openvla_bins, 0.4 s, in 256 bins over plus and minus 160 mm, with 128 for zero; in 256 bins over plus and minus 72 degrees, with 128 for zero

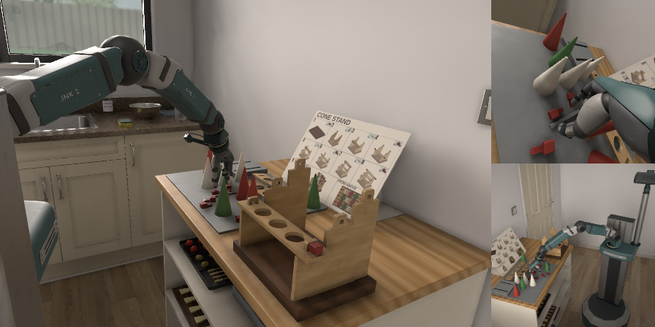R -81 63 1165, -11 98 19, 48 -12 87, 30, tips 15 16 124, 15 77 125, 6 43 74. Base. Camera 473, 4 -95 -31

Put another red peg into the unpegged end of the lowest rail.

135 145 134 127 128 128 78 128 128 128 128 128 128 128 128 128 128 128 128
